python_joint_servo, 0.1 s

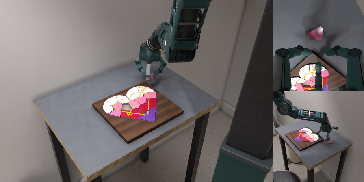R joints 53 16 66 34 -58 120, 376 -311 41, -1 1 -100, -100 9 1, 42, tips 0 -29 137, 25 15 136, -25 15 137. Torso joints 830. Base. Camera -137 568 731, 44 -66 -61, -83 -55 0
arm.servo_j([0.932, 0.277, 1.144, 0.599, -1.008, 2.088])
arm.gripper.move(0.042)
arm.move_thumb(0.000, -0.029, 0.137)
arm.move_index(0.025, 0.015, 0.136)
arm.move_middle(-0.025, 0.015, 0.137)
torso.move(0.830)
base.move(0.000, 0.000, 0.000)

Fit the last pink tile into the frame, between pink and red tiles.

arm.servo_j([0.910, 0.383, 0.953, 0.503, -0.781, 2.328])
arm.move_middle(-0.025, 0.015, 0.136)
